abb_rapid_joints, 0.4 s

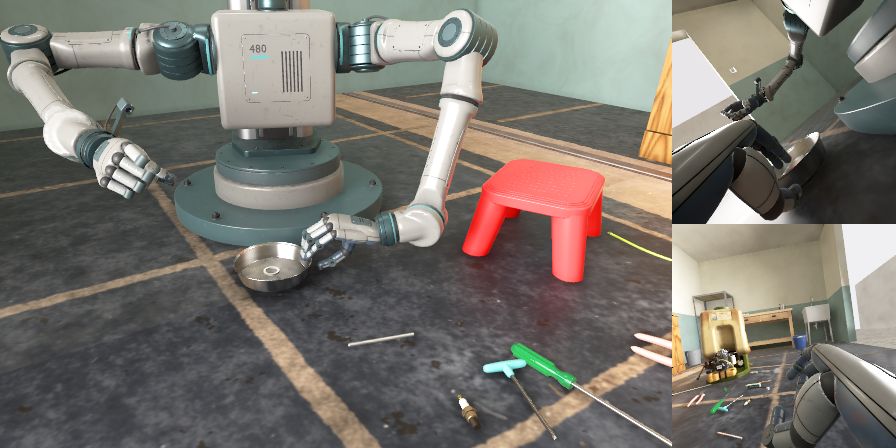R joints 56 95 104 125 -152 16 91, 498 -185 246, 23 83 -51, 90 1 43, 20, tips 17 20 105, 17 75 105, 6 36 87, -8 31 78, -18 33 70. L joints 104 27 16 97 -146 74 -3, 400 37 46, -7 -67 -74, 8 74 -67, 30, tips 15 -22 122, 21 -67 123, 4 -68 123, -12 -68 120, -28 -71 108. Torso joints 39. Camera 1231 -62 505, -89 15 -42, 17 99 0
T_ROB_R: MoveAbsJ [55.6,95.0,104.3,125.2,-151.8,15.7,91.0], vmax, fine, tool0;
T_ROB_R: g_MoveTo 20.2;
T_ROB_R: Set_thumb [17.0,20.3,105.2];
T_ROB_R: Set_index [17.2,75.0,104.6];
T_ROB_R: Set_middle [5.9,36.0,86.5];
T_ROB_R: Set_ring [-8.3,31.2,77.8];
T_ROB_R: Set_little [-18.4,32.6,70.0];
T_ROB_L: MoveAbsJ [103.5,27.2,16.5,97.3,-146.3,74.3,-3.3], vmax, fine, tool0;
T_ROB_L: g_MoveTo 30.0;
T_ROB_L: Set_thumb [15.0,-22.3,122.1];
T_ROB_L: Set_index [20.7,-66.9,123.0];
T_ROB_L: Set_middle [4.2,-67.7,123.1];
T_ROB_L: Set_ring [-12.2,-68.4,119.8];
T_ROB_L: Set_little [-27.8,-70.6,107.5];
Set_torso [39.2];

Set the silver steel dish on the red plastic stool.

T_ROB_R: MoveAbsJ [55.6,95.0,104.3,125.1,-151.7,15.8,90.9], vmax, fine, tool0;
T_ROB_R: g_MoveTo 20.3;
T_ROB_R: Set_thumb [16.8,20.1,105.1];
T_ROB_R: Set_index [17.1,74.9,104.5];
T_ROB_R: Set_middle [5.9,36.1,86.6];
T_ROB_R: Set_ring [-8.4,31.2,76.8];
T_ROB_R: Set_little [-18.2,32.8,70.5];
T_ROB_L: MoveAbsJ [98.9,25.6,18.1,93.6,-146.2,75.3,-4.9], vmax, fine, tool0;
T_ROB_L: g_MoveTo 24.8;
T_ROB_L: Set_thumb [15.1,-27.5,121.5];
T_ROB_L: Set_index [21.2,-67.3,123.0];
T_ROB_L: Set_middle [4.2,-67.8,122.2];
T_ROB_L: Set_ring [-12.2,-68.3,119.8];
T_ROB_L: Set_little [-27.8,-69.9,107.6];
